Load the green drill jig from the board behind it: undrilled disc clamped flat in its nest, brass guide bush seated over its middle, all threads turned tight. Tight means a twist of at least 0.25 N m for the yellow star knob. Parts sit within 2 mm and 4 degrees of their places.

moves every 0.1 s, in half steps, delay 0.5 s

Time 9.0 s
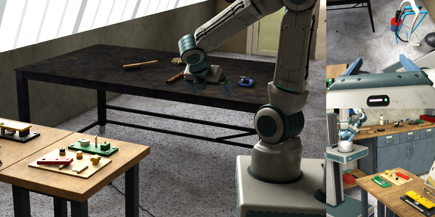C517 R538618678534573559589496454110e587529613

hold
R488504499500496500500
R471508496502490499500
R447516492504480498500
R425522487506472499500
R408526483508466498500
R398528481507464497500
R393528480505462497500
R393526479504462498500
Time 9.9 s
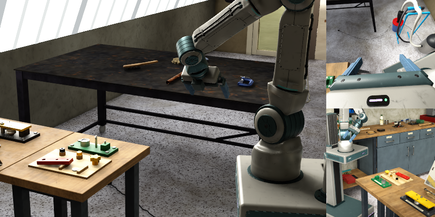C517 R536619678533573560590496457110e586529615

R394524477504462498500
R394522477503462496500
R394522477503460496500
R396522476501460497500
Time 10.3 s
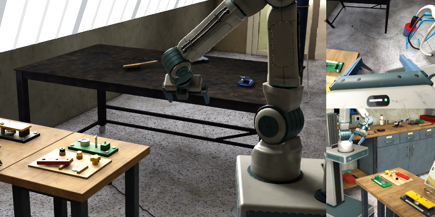C517 R516624675518569570598495479110e575529624

R396522476499460498500e443522533
R396520476496462497500
R398522475496462497500
R400524474497460499460
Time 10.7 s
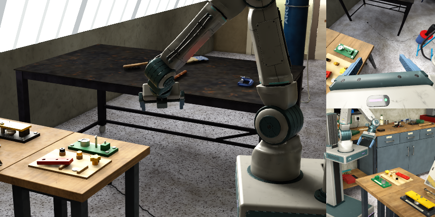C517 R494629671501567574600493505110e561531633

R401528473496460500460
R403528477493462499460
R406534478493462499463
R411540480492460502500e456534534
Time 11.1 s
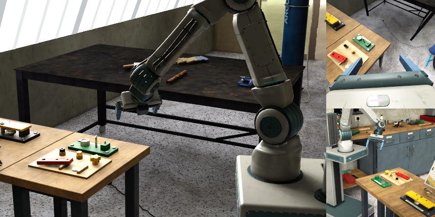C517 R476633667485568572595491529110e549535640

R415550483492460502500e456538538
R421558486492462502500e454544539
R426570488492464502500e452548538
R439580493490466502500e453552542
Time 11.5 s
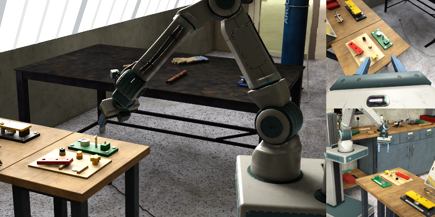C517 R454639662466571562583491555047e539541645

R456576501493472503500e461548538
R473560504495480503500e472540531
R487538501496488502500
R496516502
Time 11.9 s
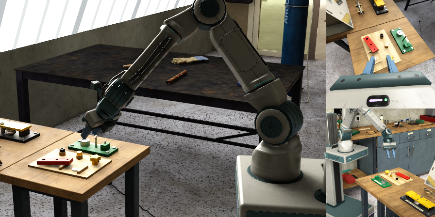C517 R438648659452573549568495573035e530549652

hold
hold
hold
R495512504
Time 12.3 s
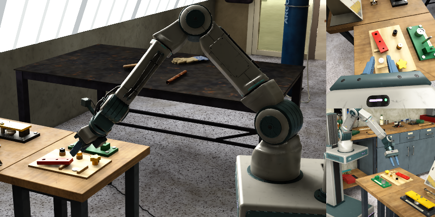C517 R428664658443574535551500586035e521558659

R492526506502500499500
R486542509
R486546507503500501500
R491540504
R496530502
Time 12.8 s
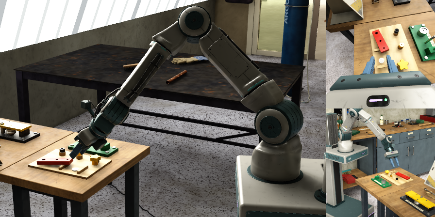C517 R428665658442574534550500586035e521560660

R499520503
R501512502
R500506500
hold
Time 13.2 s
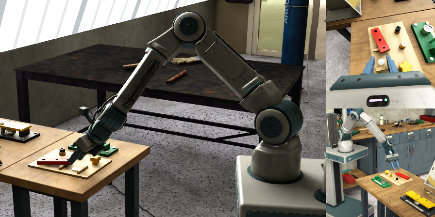C517 R426672659442574534550499586035e516565661

hold
R500500500500500500466
hold
hold
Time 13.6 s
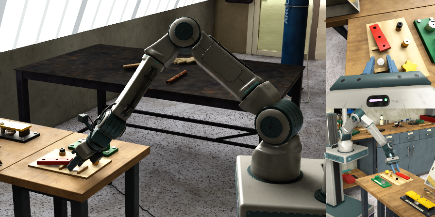C517 R425677660442574535550499586035e514569662

hold
hold
hold
R500482500
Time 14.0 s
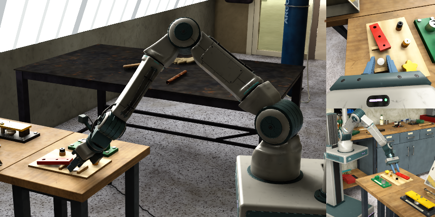C517 R425677660442574535550499586033e514569662

R501460502
R501434506e532458494
R500422518500502500500e540454497
R499430549500506500500
R497452579498508501500
R497478601500510500500
R497492607500510500500
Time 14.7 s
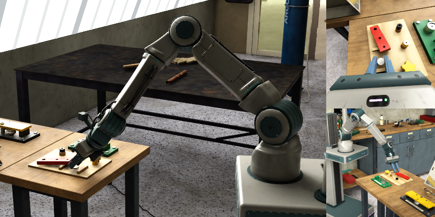C517 R425674660442574535550499586022e515566661

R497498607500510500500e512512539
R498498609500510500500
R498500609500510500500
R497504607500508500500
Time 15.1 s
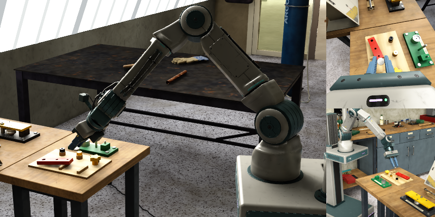C517 R425660668443574536553499585022e523559662

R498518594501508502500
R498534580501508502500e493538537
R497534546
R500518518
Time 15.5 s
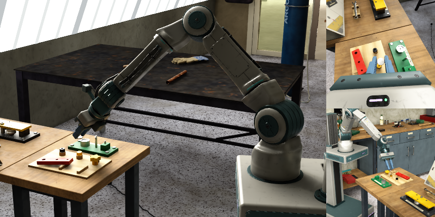C517 R425659690446574540559499581022e525561669

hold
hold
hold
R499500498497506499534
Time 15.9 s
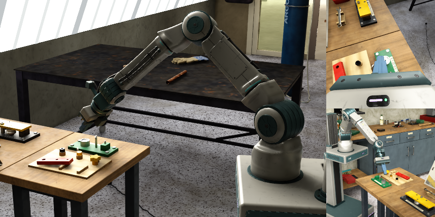C517 R426662708448574543563499578000e525566676

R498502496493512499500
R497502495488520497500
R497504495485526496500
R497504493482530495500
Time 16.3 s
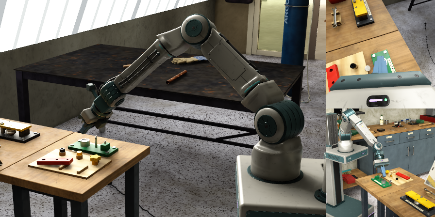C517 R426665711448574544564499577000e525568677

R498506490482532495500
R498504490480534496500
R498504490480534496500
R498504490480534494500
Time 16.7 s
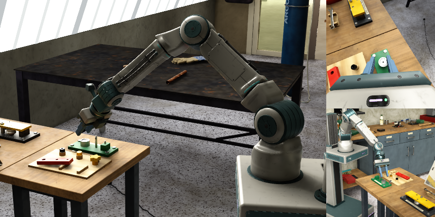C517 R425665711451575544568501573034e524569677

R498506490481532493500
R497504488482532495500
R499504487480532496500
R497502488480532496500
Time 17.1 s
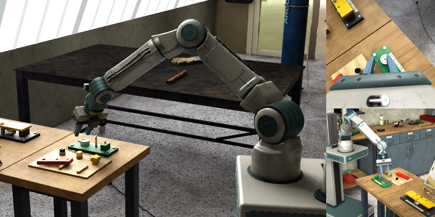C517 R425666709464583543584508554034e521572677

R498504490481534493500
R497504488482534495500
R496504486482532495500
R497502488480532496500
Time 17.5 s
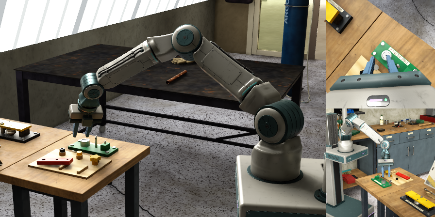C517 R424667707476589539594511532034e517577677

R497504488480534494500
R495504489480534496500
R494504487482532495500
R497502488482530495500
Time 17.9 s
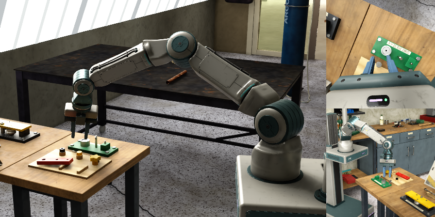C517 R424668705487594531599511508034e513583676

R497502488482528495500
R496502491486524498500
R497502493490518498500
R498500496495510498500
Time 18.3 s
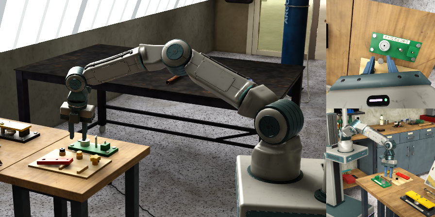C517 R423669703495598521599508486034e509589676

hold
hold
hold
R500518500
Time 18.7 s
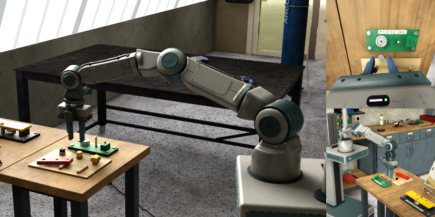C517 R422669701501600508593502464034e505596675

R500534500
R502546499
R500540500
R500530500e496520506
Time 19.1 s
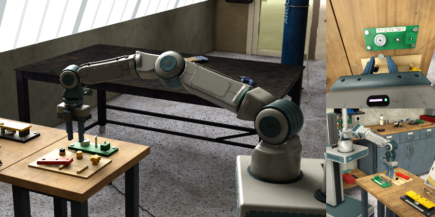C517 R422669700502600505591501460034e504598674

R500518500e495516504
Re500508504
R500502500500500500500
hold
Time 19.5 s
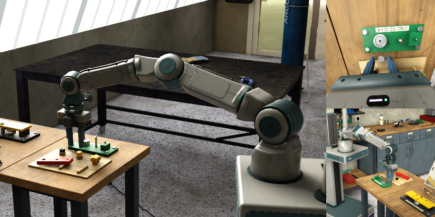C517 R422676700502600506592501460034e504600675

R500500500499500498484
hold
hold
hold
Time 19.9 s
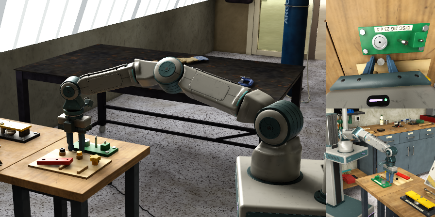C517 R422679700502600506592500460034e504603675

hold
R500500500500500500495
hold
hold
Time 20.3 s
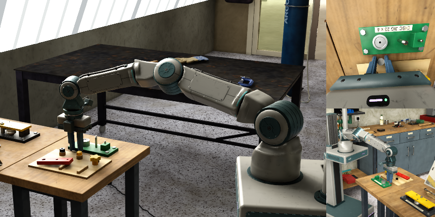C517 R422679700503600505592500460022e504604675

R499500498500500500510
R500500500500500500505
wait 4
R501500497
hold
R499500498501500502491
hold
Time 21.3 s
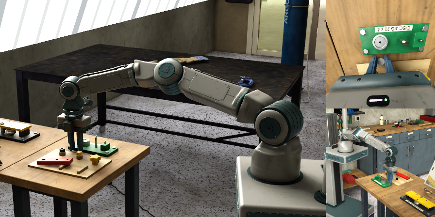C517 R422679700503600505592500460022e503604675

hold
hold
R500500500500500500495
hold
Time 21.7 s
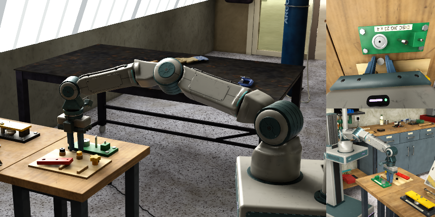C517 R422679700503600505592500460022e504604675

hold
R500480500
R501460502
R503444505506492499500
R504448509512482501500
R506462513517472503500
R508478516520468504500
